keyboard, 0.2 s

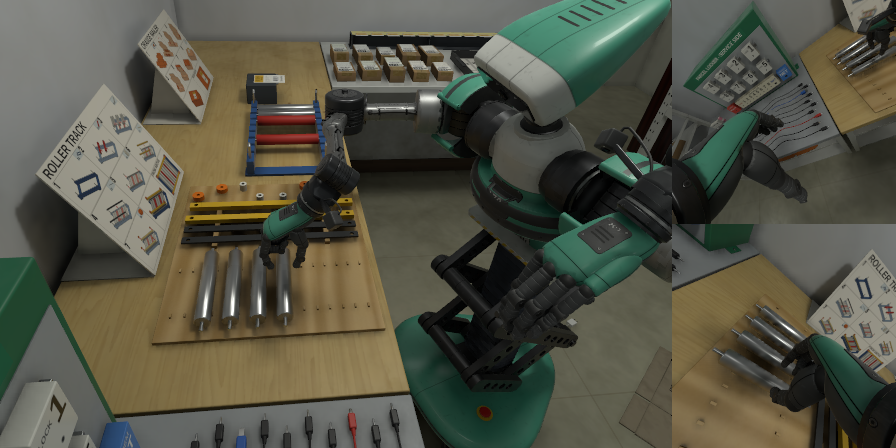R -80 630 666, 1 100 -1, -99 1 -12, 21, tips 15 22 124, 15 73 126, 6 44 74, -10 40 66, -21 39 59. L 274 408 371, 0 100 0, 96 0 28, 96, tips 15 12 123, 21 -106 124, 4 -106 125, -13 -107 122, -28 -104 102. Base. Camera 710, 3 62 78, 100 -4 0

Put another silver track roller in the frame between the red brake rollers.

R> f12
